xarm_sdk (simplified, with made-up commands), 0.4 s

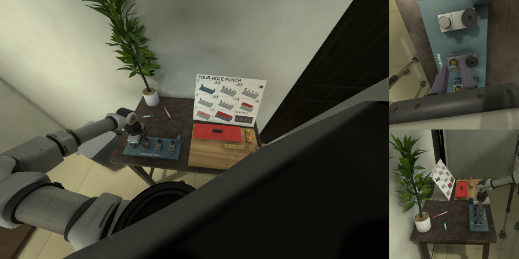R 705 43 72, 0 0 -100, 86 -51 0, 25. Camera 235 -35 703, 53 -28 -80, -47 -88 0
arm.set_servo_cartesian([704.6, 43.3, 72.1, 179.7, -0.1, 59.6])
arm.set_gripper_position(191)

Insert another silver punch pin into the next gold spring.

arm.set_servo_cartesian([702.7, 39.8, 83.1, 179.8, 0.0, 59.6])
